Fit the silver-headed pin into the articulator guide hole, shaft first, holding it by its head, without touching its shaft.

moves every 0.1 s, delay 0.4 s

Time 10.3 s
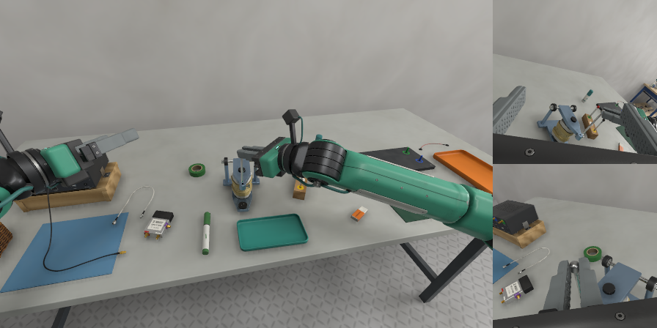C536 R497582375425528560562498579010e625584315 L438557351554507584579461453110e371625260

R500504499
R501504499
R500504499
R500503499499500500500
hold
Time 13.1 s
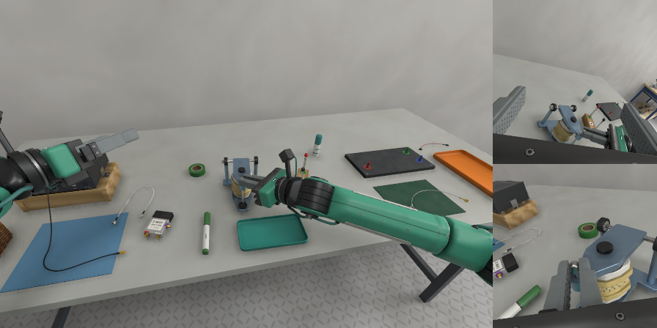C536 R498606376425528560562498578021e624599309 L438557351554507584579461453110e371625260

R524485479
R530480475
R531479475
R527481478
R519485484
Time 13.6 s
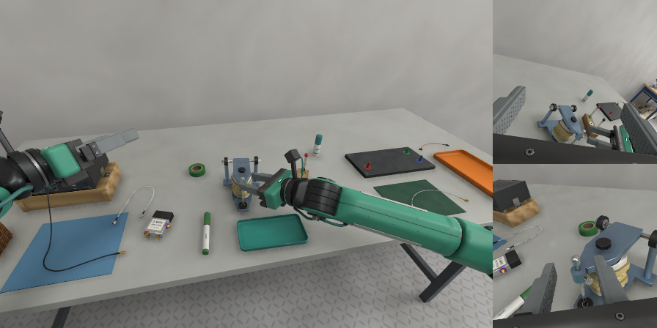C536 R503603371425529559562498579043e631595305 L438557351554507584579461453110e371625260

R513490489
R507494494
hold
hold
hold
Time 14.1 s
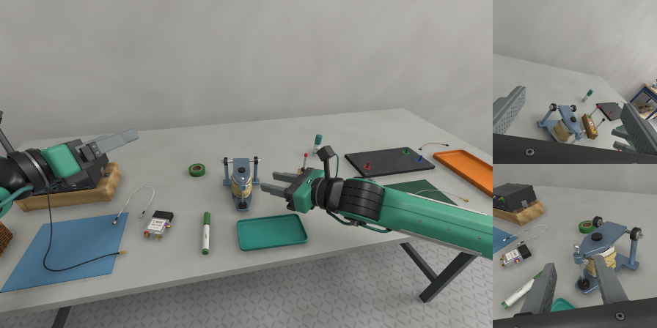C536 R515595362425529559562498579043e641587296 L438557351554507584579461453110e371625260

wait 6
R500499498
hold
hold
hold
hold
hold
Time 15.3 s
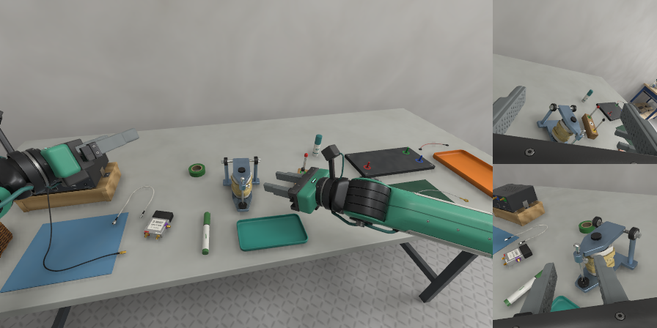C536 R516594361425529559561498579043e643585294 L438557351554507584579461453110e371625260

hold
hold
hold
hold
hold
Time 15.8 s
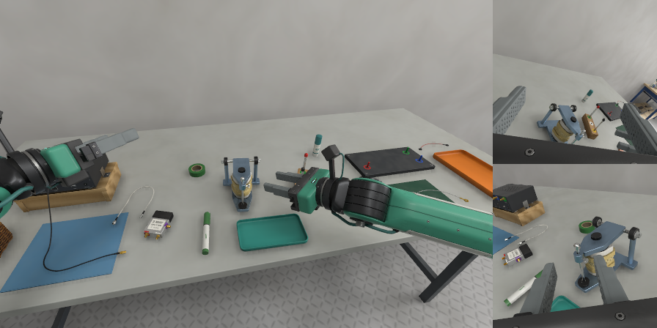C536 R516594361425529559561498579043e643585294 L438557351554507584579461453110e371625260

done
